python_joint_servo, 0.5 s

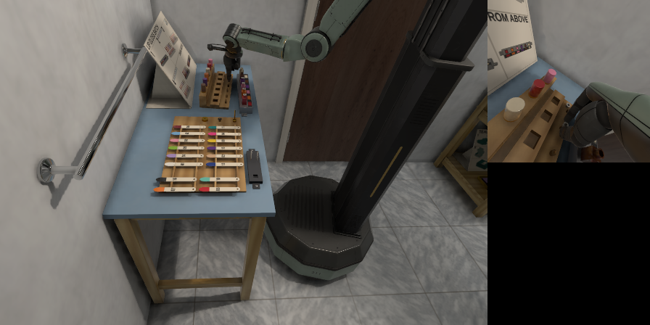R joints 19 17 71 -34 -73 69, 588 -276 802, 0 0 -100, 15 -99 0, 2, tips 20 41 149, 21 71 151, 8 52 89, -14 48 80. Torso joints 740. Base. Camera 328 937 1415, 9 -71 -69, -98 -18 6
arm.servo_j([0.325, 0.300, 1.246, -0.592, -1.270, 1.197])
arm.gripper.move(0.002)
arm.move_thumb(0.020, 0.041, 0.149)
arm.move_index(0.021, 0.071, 0.151)
arm.move_middle(0.008, 0.052, 0.089)
arm.move_ring(-0.014, 0.048, 0.080)
torso.move(0.740)
base.move(0.000, 0.000, 0.000)

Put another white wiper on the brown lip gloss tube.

arm.servo_j([0.318, 0.287, 1.355, -0.592, -1.358, 1.160])
arm.gripper.move(0.000)
arm.move_thumb(0.019, 0.043, 0.148)
arm.move_index(0.021, 0.071, 0.150)
